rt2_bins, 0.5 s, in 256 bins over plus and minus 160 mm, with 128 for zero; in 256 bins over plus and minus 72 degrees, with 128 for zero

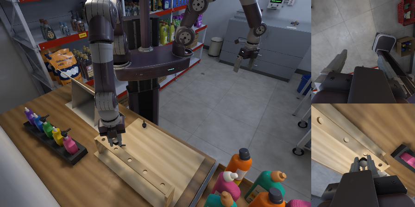R 412 -298 184, -1 0 -100, -16 -99 0, 24. L 239 499 294, 0 0 -100, 0 -100 0, 94. Base. Camera 889 -309 762, -72 29 -64, 36 93 1

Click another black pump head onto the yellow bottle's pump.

0 128 128 128 128 128 128 255 128 128 128 128 128 128 0 84 114 128
